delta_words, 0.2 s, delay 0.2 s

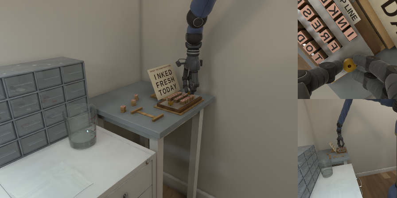R 210 359 1050, 0 100 1, -19 -1 98, 15, tips 0 -19 176, 15 19 178, -15 18 178. Base. Camera 409, 0 36 93, 100 1 0

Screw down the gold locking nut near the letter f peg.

R right 1 up 8 away 1 ccw 26 open 6t500496500i500502500m500502500 B500500500
